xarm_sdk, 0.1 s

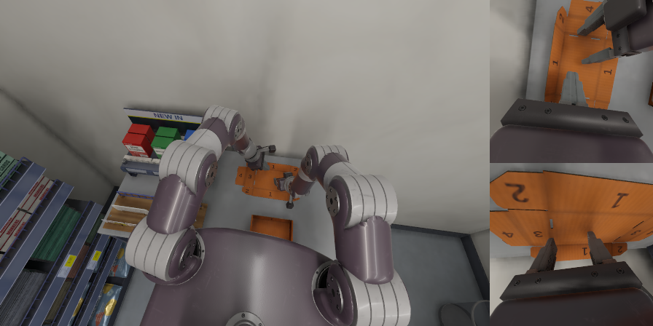R 507 -62 28, 55 21 -81, -36 93 0, 60. L 523 25 86, 14 -47 -87, -99 -5 -13, 0. Base. Camera 12 14 930, 52 11 -85, 21 -98 0
right.set_servo_cartesian([507.4, -62.0, 28.0, 179.7, 35.9, -159.1])
right.set_gripper_position(543)
left.set_servo_cartesian([523.3, 25.4, 85.5, -171.3, -28.3, -91.2])
left.set_gripper_position(0)
base.move(0.0, 0.0, 0.0)

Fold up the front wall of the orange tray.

right.set_servo_cartesian([527.4, -56.5, 26.4, 179.7, 35.9, -159.5])
left.set_servo_cartesian([484.1, 24.5, 83.5, -180.1, -29.2, -86.9])
left.set_gripper_position(3)
base.move(-0.2, 0.1, 0.0)
